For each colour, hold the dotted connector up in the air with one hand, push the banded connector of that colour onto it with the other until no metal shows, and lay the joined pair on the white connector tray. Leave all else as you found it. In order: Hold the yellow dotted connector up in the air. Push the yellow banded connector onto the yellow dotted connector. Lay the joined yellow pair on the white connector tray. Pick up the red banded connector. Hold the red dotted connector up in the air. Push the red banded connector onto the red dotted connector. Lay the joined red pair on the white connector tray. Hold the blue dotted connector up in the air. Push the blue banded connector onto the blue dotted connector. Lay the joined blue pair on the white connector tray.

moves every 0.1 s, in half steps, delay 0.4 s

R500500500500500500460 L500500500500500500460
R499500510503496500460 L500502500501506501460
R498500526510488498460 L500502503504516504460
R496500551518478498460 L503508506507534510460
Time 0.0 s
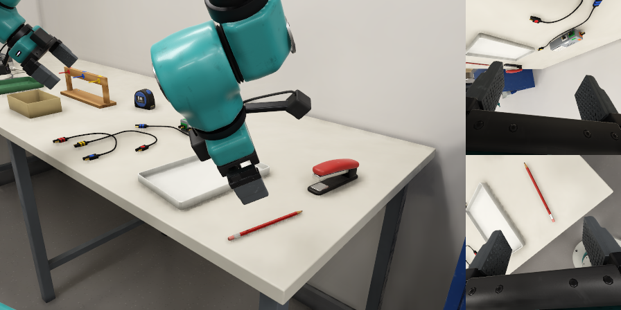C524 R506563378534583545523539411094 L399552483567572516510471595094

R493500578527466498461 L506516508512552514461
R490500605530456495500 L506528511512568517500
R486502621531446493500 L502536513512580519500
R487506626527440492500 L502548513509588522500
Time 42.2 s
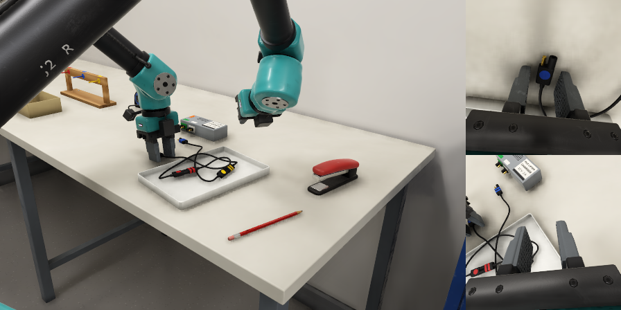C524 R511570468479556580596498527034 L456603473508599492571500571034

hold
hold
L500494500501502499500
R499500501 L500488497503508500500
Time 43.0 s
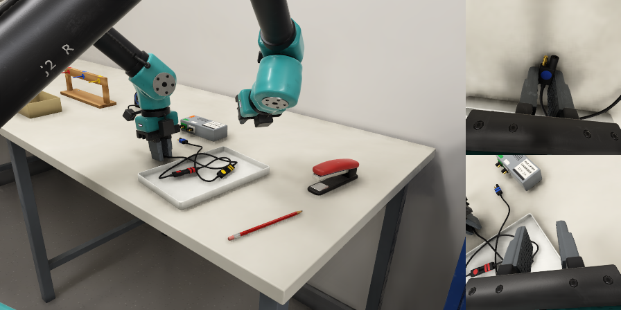C524 R511570468479556580596498527034 L456602473509599493572499570016

R425510561501486499500 L502470483513572498500
R412516571503484500500 L502474477511576500500
R407524574501484501500 L503482470511576502500
R407532574500484500500 L503484465511578502500
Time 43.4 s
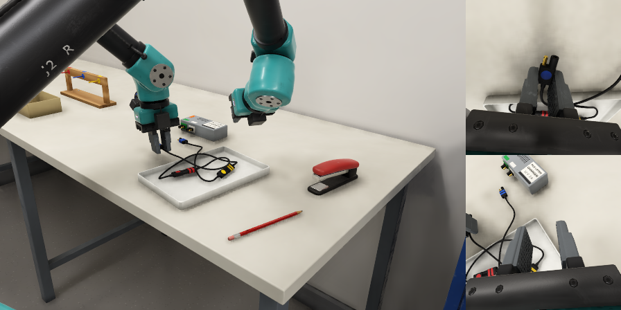C524 R505570473476556579595498531034 L456596472508600495589494545016

R414542570499486501500 L503488462507576504500
R419552564499488501500 L504490460507572504500
R433558552499490501500 L504492463507564504500
R449556540497494500500 L503494467504552504500
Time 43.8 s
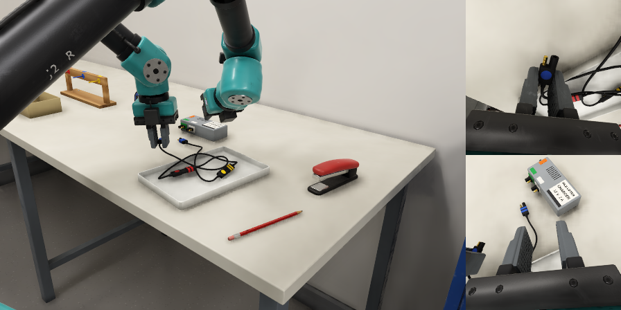C524 R486575489467556576591497542034 L457591466507600500599493488016

R470548527496496502500 L502498477503534503500
R481534515 L501500484503520503500
R493516505 L500500494501508501500
hold
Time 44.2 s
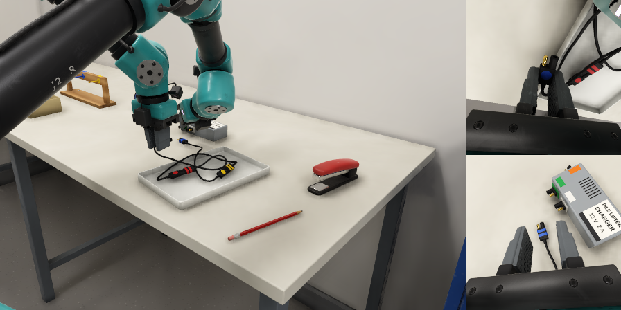C524 R470586501460556572587499550034 L458589458505600502580498441016

L500500500
L500500500500500500500
hold
hold
